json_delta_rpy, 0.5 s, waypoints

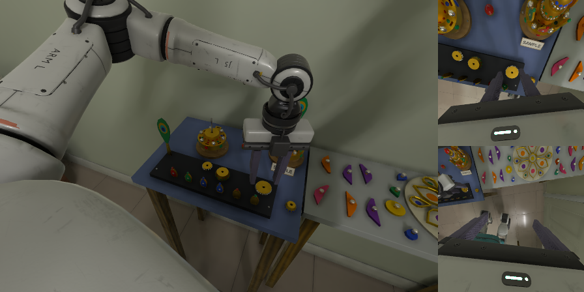R 404 -175 362, 0 0 -100, 0 -100 0, 128. L 449 155 41, 0 1 -100, 61 -79 -1, 47. Base. Head 38 43. Camera 135 51 436, 58 46 -68, 62 -78 0

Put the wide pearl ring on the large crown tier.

{"right": {"position": {"x": -0.1, "y": 0.2, "z": 0.0}}, "left": {"position": {"x": -1.9, "y": -4.3, "z": -9.2}, "rotation": {"roll": -0.2, "pitch": -0.3, "yaw": 0.8}}, "base": {"forward": -0.1, "left": 0.0, "turn_left": 0.0}}
